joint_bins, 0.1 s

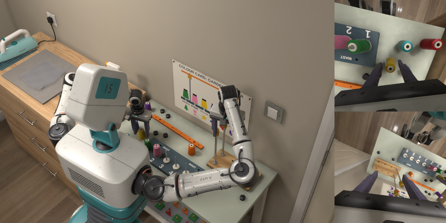R joints 125 58 -99 99 109 -103 34, 442 -310 327, 8 1 -100, -14 99 0, 90. L joints 95 38 -114 98 91 -69 71, 468 188 38, 0 0 -100, -22 98 0, 58. Torso joints 364. Base. Camera -547 -761 1554, 57 43 -70, 56 -83 -6

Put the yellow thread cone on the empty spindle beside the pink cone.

128 128 128 128 128 128 128 179 128 128 128 128 128 128 128 36 128 128 128 128
